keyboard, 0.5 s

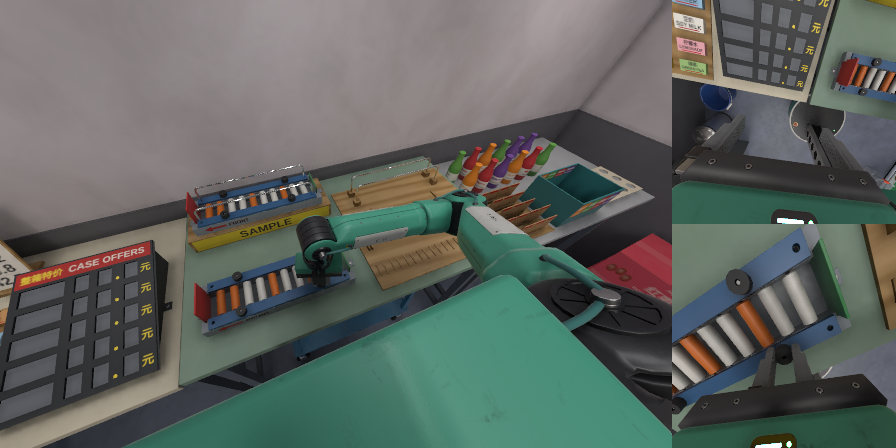R -40 579 277, 0 100 2, 100 0 5, 23. L -492 303 45, 0 100 0, 93 0 38, 110. Base. Head -22 50. Camera 1476, 0 77 64, 100 0 0

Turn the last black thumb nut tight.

R> e53 j1 x8
